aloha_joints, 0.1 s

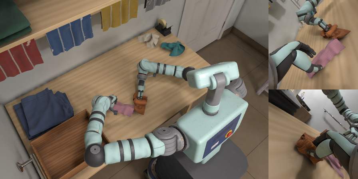R joints 69 14 -44 56 141 -108 -52, 467 65 827, -24 27 -93, -61 71 36, 6, tips 12 30 104, 17 48 105, 4 49 104. L joints 70 92 -66 116 119 -49 -9, 474 266 912, 0 0 -100, -56 83 0, 37, tips 13 -14 104, 18 -64 105, 3 -64 105. Torso joints 194. Base. Camera -114 575 2052, 44 -35 -83, -60 -80 2
[1.224, 1.605, -1.155, 2.024, 2.085, -0.847, -0.165, 0.46, 0.013, -0.014, 0.104, 0.018, -0.064, 0.105, 0.003, -0.064, 0.105, 1.211, 0.238, -0.764, 0.971, 2.461, -1.889, -0.905, 0.07, 0.012, 0.030, 0.104, 0.017, 0.048, 0.105, 0.004, 0.049, 0.104, 0.194, 0.000, 0.000, 0.000]

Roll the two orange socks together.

[1.225, 1.606, -1.155, 2.024, 2.085, -0.847, -0.164, 0.46, 0.013, -0.014, 0.104, 0.017, -0.064, 0.105, 0.003, -0.064, 0.105, 1.232, 0.266, -0.801, 1.072, 2.376, -1.847, -0.835, 0.00, 0.017, 0.061, 0.087, 0.017, 0.026, 0.094, 0.004, 0.038, 0.099, 0.194, 0.000, 0.000, 0.000]
